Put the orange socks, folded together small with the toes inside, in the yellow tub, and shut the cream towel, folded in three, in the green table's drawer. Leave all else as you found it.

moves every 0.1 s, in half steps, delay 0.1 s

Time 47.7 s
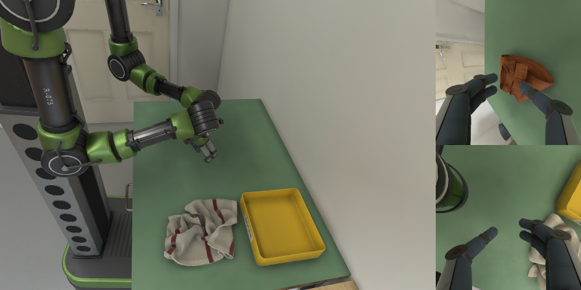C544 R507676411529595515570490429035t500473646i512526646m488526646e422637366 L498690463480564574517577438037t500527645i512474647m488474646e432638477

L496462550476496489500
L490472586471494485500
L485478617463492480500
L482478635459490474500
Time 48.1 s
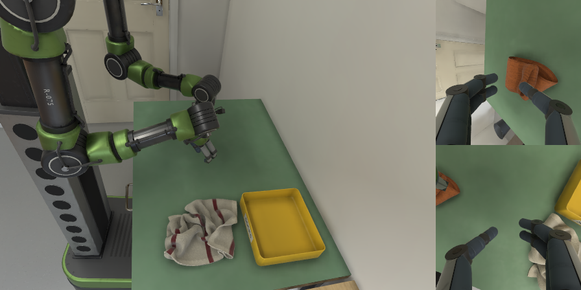C544 R507676410529595515570490429035t500473646i512526646m488526646e422637366 L498683468483573566522568430036t500527645i512474647m488474646e426638480

L482478643459488472500
L480478641461488470500
L482478639463488468500
L482480637465488469500
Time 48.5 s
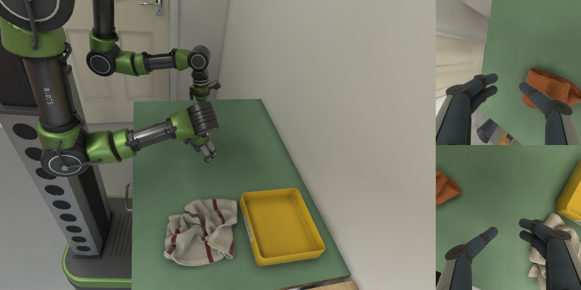C544 R507676411529595515570490429035t500473646i512526646m488526646e422637366 L496680490491589544535545418036t500527645i512474647m488474646e410636479

L482480637465488467500
L482482637465486467500
L485484625469486469500
L486486605475488475500
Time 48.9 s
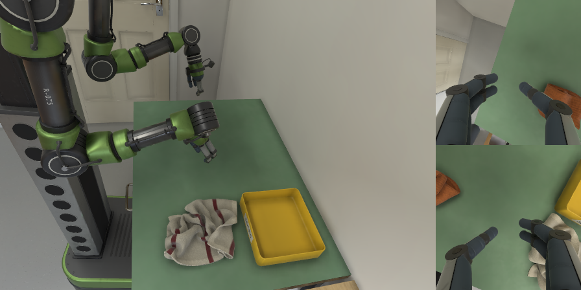C544 R507676410529595515570490429035t500473646i512526646m488526646e422637366 L494677512506597524547518414036t500527645i512474647m488474646e411636469

L489490572485492483500
L492494538
L495498514498498496500
hold
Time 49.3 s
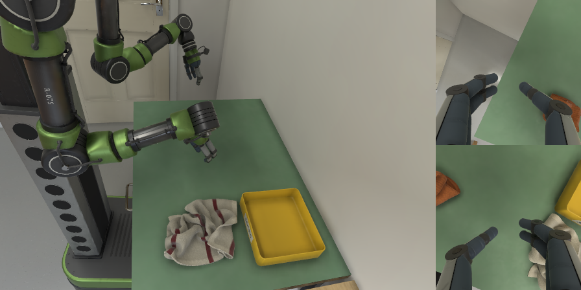C544 R507676411529595515570490429035t500473646i512526646m488526646e422637366 L493676526516598513553502415036t500527645i512474647m488474646e419637469

hold
hold
hold
hold
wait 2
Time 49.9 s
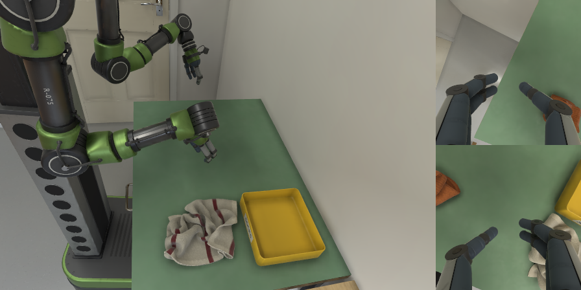C544 R507676411529595515570490429035t500473646i512526646m488526646e422637366 L493676527517598513553502415036t500527645i512474647m488474646e420637469

R493504524498492502500t500495500i500505500m500505500 L496498498
R488508550496482504500t500486500i500513500m500514500
R482514583494470506500t500478500i500521500m500521500
R478518605494462508500t500474500i500526500m500526500
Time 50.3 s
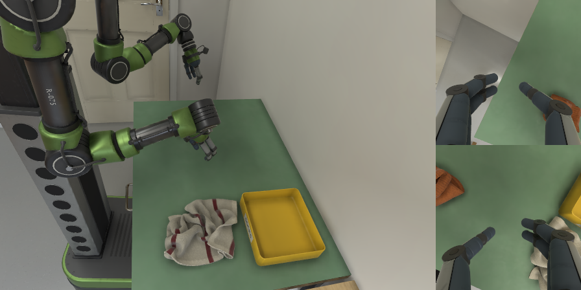C544 R506677415527595515574490433050t500466646i512533646m488533647e423637366 L492676527517598513553502415036t500527645i512474647m488474646e419637469

R475520623494458508500t500472500i500528500m500528500
R470522631492456508500t500472500i500528500m500529500
R470522635492456506500t500483500i500517500m500517500
R468522635494456504500t500489499i500512499m500511499
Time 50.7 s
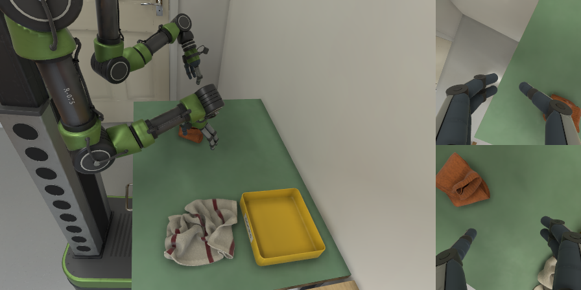C544 R502680436519597515588490453118t500432646i512567647m488567647e434638370 L492676527517598513553502415036t500527645i512474647m488474646e419637469

R468520633494458504500
R471520627494460504500 L498498500
R475522609494464504500
R480526587494468504500m500501500
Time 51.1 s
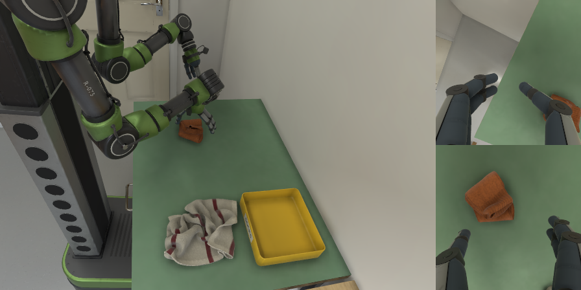C544 R498684455514598515596490473126t500425645i512574646m488573647e445636382 L492676527517598513553502415036t500527645i512474647m488474646e419637469

R483534565492472504500
R488542548490476506500
R493550532486478509500
R495556518484482511500
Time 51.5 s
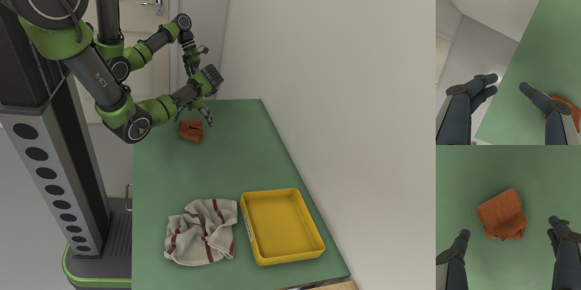C544 R495691469508599511599492492126t500425645i512574646m488574646e452632393 L492676527517598513553502415036t500527645i512474647m488474646e419637469

R498560508484484511500
R500560502488488509500
R500552500492492506500
R498540500494494504500
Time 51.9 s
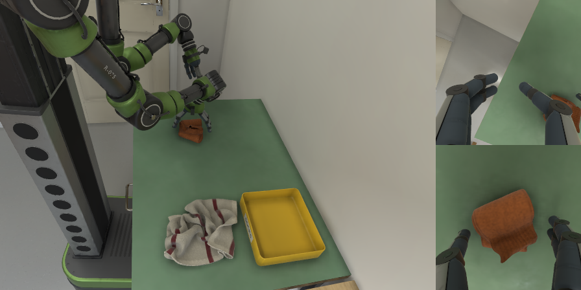C544 R495701471501600502600499502126t500425645i512574646m488574647e458627402 L492676527517598513553502415036t500527645i512474647m488474646e419637469

R498524498
hold
hold
R498500498
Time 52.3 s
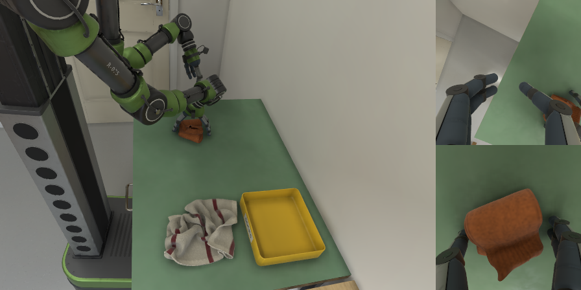C544 R495705471500600500600500504126t500425645i512574646m488574647e461625406 L492676527517598513553502415036t500527645i512474647m488474646e419637469

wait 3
Rt500504500i500495500m500495500
Rt500505500i500494500
Rt500505500i500494500m500495500
Rt500505500i500494500m500495500
Rt500506500i500494500m500494500
Rt500506500i500494500m500494500
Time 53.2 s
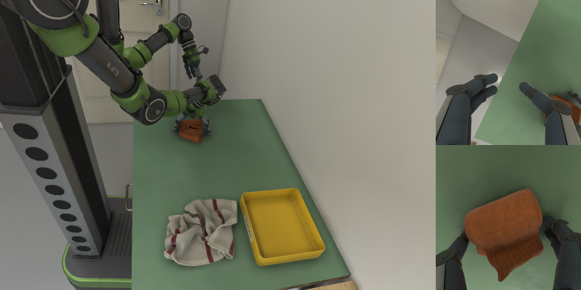C544 R495705471500600500600500504121t500430645i512568646m488569646e461625406 L492676527517598513553502415036t500527645i512474647m488474646e419637469

Rt500506500i500494500m500494500
Rt500506500i500494500m500494500
Rt500506500i500494500m500494500
Rt500506500i500493500m500494500
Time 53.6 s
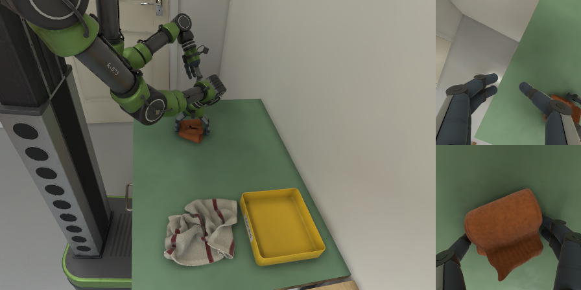C544 R495705471500600500600500504108t500437645i512561646m488563646e461625406 L492676527517598513553502415036t500527645i512474647m488474646e419637469

Rt500506501i500493501m500493501
Rt500506501i500493501m500493501
Rt500506501i500493501m500493501
Rt500505500
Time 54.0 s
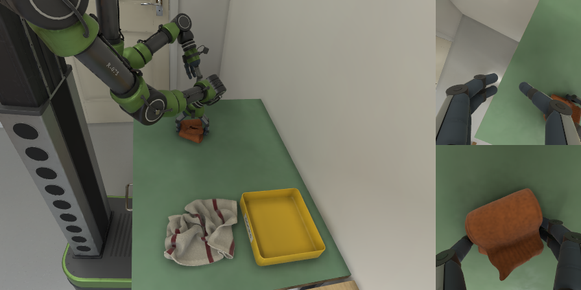C544 R495705471500600500600499504096t500443646i512555646m488557646e461625406 L492676527517598513553502415036t500527645i512474647m488474646e419637469

Ri500495500m500495500
R498502498t500504500i500495500m500495500
Rt500505500i500495500m500495500
Ri500494500m500494500
Rt500505500i500494500m500494500
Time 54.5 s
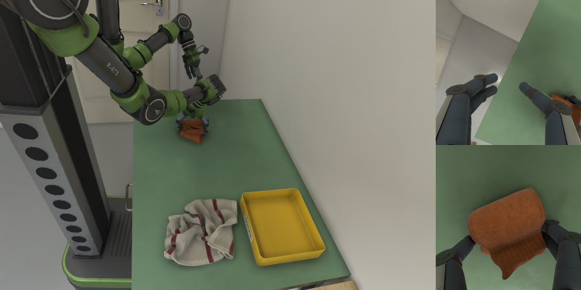C544 R495705471500600500600500504085t500448646i512550646m488552646e461625406 L492676527517598513553502415036t500527645i512474647m488474646e419637469

Rt500505500i500494500m500494500
Rt500505500i500494500m500494500
Rt500505500i500494500m500494500
Rt500505500i500494500m500494500
